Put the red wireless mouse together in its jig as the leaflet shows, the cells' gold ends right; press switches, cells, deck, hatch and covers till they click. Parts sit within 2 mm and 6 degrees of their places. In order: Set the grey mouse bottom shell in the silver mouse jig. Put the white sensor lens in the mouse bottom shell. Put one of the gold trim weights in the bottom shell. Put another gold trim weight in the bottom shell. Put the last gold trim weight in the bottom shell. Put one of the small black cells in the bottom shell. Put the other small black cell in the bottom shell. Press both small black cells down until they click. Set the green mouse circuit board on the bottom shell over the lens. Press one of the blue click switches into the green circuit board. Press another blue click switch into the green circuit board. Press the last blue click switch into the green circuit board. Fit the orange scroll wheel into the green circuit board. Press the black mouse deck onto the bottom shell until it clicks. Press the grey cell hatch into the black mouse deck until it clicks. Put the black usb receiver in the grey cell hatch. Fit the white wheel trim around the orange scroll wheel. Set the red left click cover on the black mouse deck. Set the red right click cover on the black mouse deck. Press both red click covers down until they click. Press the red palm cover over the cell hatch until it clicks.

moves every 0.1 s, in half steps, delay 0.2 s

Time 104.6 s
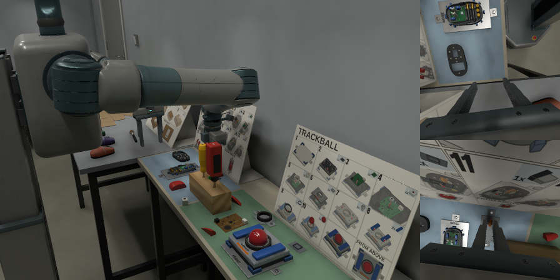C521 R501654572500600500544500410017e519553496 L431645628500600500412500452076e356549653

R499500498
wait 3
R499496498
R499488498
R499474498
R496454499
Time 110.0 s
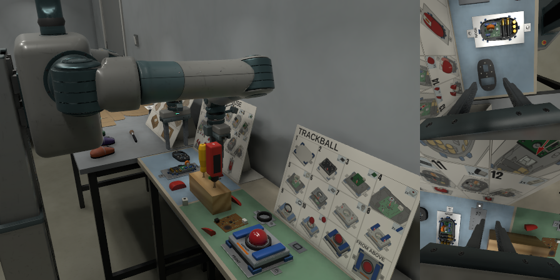C521 R506643558500600501545501411031e527543484 L461650625500600500412500452076e384555654

R588502370e528494375 L502512499
R587502366500498500500e522492375
R583504363e516492369 L499500498
R579504362500496500500e508492371
R575502364e501496375
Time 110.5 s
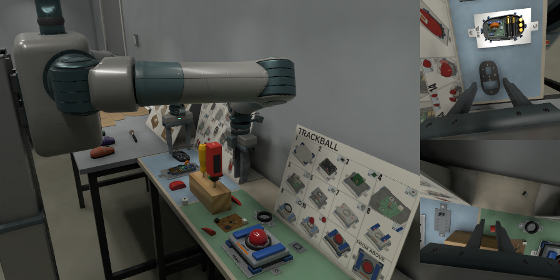C521 R527644528500600501547500412031e535540450 L463654625500600500412500452076e388558653

R572500360e495492375
R567502358e490494379
R564502355498498501500
R557502355
R552502352
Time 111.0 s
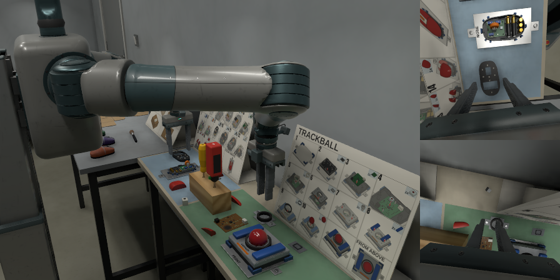C521 R543645498500600501548501412031e534539422 L463654625500600500412500452076e387559653

R547504356500498500500e466498389
R541506362e465496400
R535510377499498498500
R529518396
R522528427
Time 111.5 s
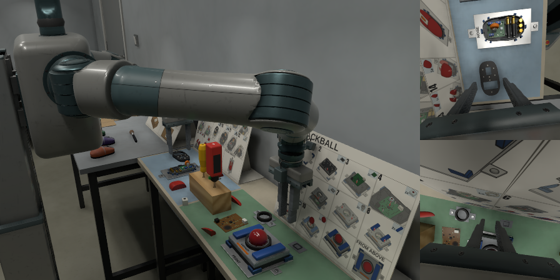C521 R553646471500600501549501413031e529538402 L463654625500600500412500452076e387558653

R512538454
R506536479
R499528492
R499514498
hold
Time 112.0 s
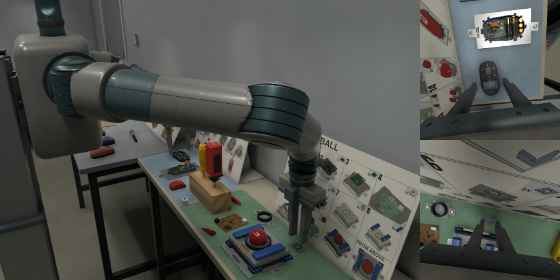C521 R557653458500600500550500413031e524541392 L463654625500600500412500452076e387558653

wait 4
R498498501 L498498501
R499500503
L496498501
hold
hold
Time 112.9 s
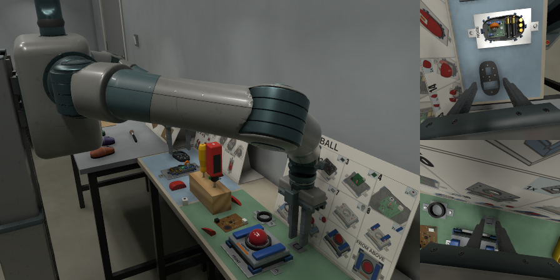C521 R557654458500600500550500413031e524542393 L463654625500600500412500452076e387558653

hold
L497504499
L497508499
L497514499
L500516500
L498518501
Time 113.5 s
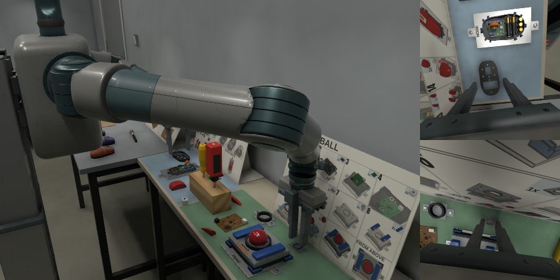C521 R557654459500600500550500413031e525543393 L463655625500600500412500452076e387559653

L499516498
L497514499
L499512498
hold
L499502498500500500476
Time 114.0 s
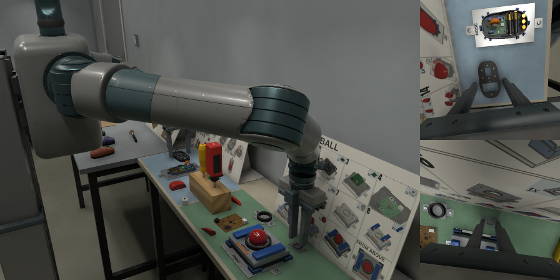C521 R557654459500600500550500413031e525543393 L463659625500600500412500452076e388560652

L497500499
L497500499
hold
hold
hold
L498496501
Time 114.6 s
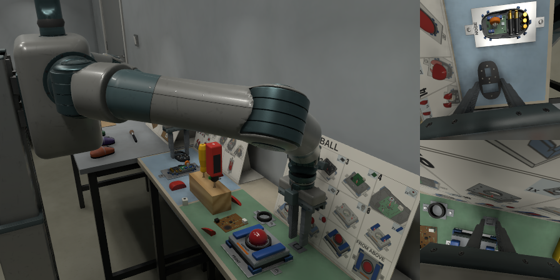C521 R557654459500600500550500413031e525543393 L463660625500600500412500452060e388561652

L498486501
L499472498500498500500
L499454490500486500500
L501440477500468500500
L500442456500442500500e513486500
R497498499 L501452432500422500500e527492498
L503462415500408500500
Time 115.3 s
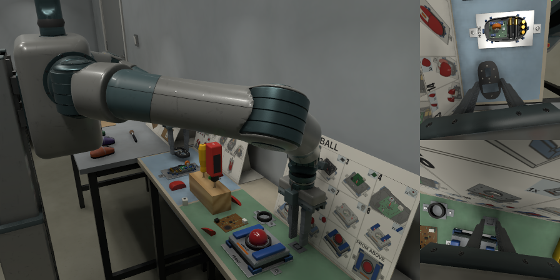C521 R557654459500600500550500413031e525543393 L463653624500600500416500446060e387559653

L505470408500402500500
L504474404498400501500
L502478405498400501500
L503480406500402500500
L502486411500406500500
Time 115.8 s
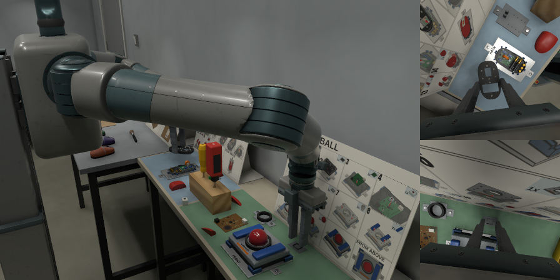C521 R557654459500600500550500413031e525542393 L464645607500600500466500406060e394559652

L502492417500418500500e556528477
L502502428498430501500e549528477
L500520449498450501500
L499536473500468500500
L499538490500484500500
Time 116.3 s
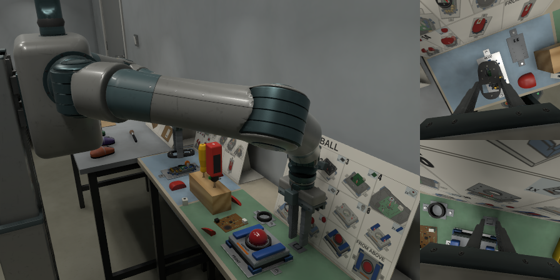C521 R557654459500600500550500413031e525542393 L465643589500600500530500405060e405566648

L497530497
L497516499499498498500
hold
L498500501
hold
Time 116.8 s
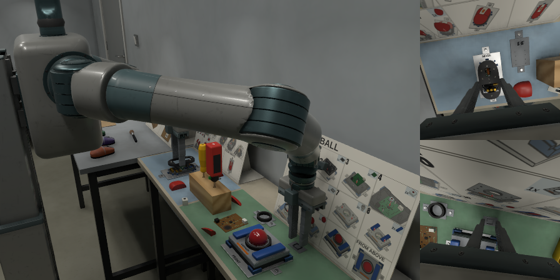C521 R557654459500600500550500413031e525542393 L465649585499600500544500410060e407571645

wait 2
L497500499500498500500
L497504499500496500500
L497508499
L498512501
L498514501
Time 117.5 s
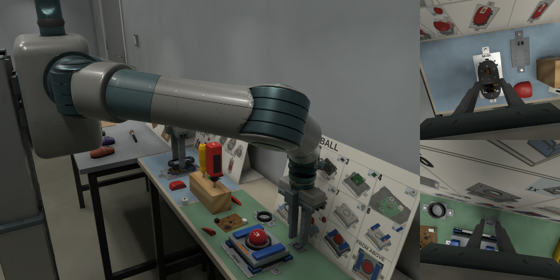C521 R557654458500600500550500413031e525542393 L465650585500600500545500411060e407571645

L498516501
L499516498
L499514498
L499512498
L498510501
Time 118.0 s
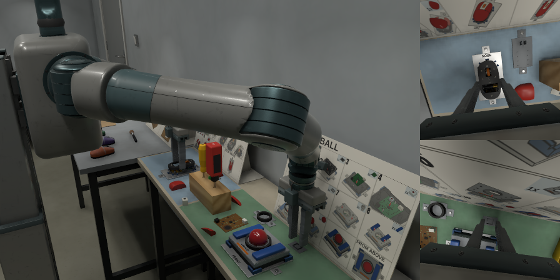C521 R557654459500600500550500413031e525542393 L465653585500600500546500411060e406573645

L498508501502502499500
L498508501502504499500
hold
hold
hold
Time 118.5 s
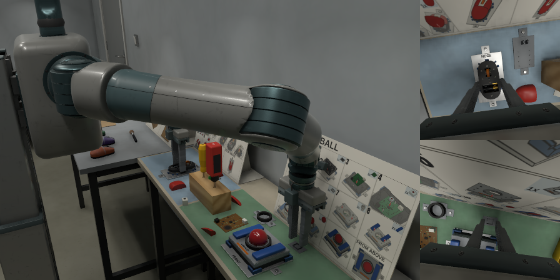C521 R557654459500600500550500413031e525542393 L465656585500600500545500411060e407574644

L496506499
L496512499
L496516499
L496520499
hold
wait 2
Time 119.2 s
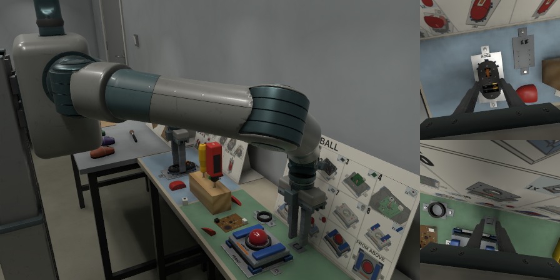C521 R557654458500600500550500413031e525542393 L465656585500600501544501410060e407574644

R500502500 L496510499
R500506500500502500500 L496502499
R500510500 L496500499
R498512501 L496500499498500501510
R497512499 L496500499500500500508
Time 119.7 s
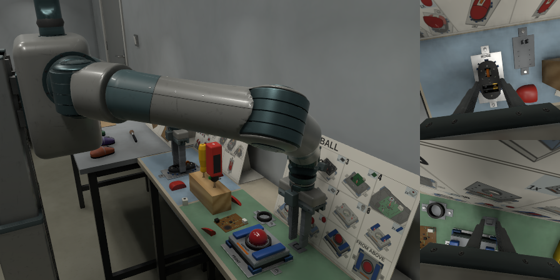C521 R557656458500600500549500413031e525543393 L465656585500600501544500410060e407575644

R496512499 L497498499
R497512499
R498510501 L500494500
R498506501 L498486501
R498502501500500500481 L498472501
